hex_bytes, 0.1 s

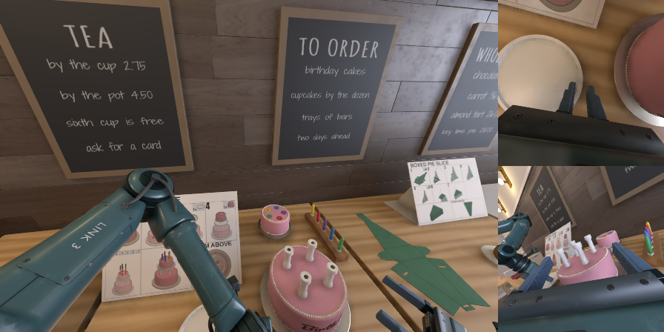R 307 416 219, -68 -17 71, 68 20 70, 110. L -15 529 207, -6 91 41, 99 1 12, 21. Base. Camera 575, 0 40 92, 100 0 0

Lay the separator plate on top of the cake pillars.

8008008008008008000008037FA83E800800800CF3800800800
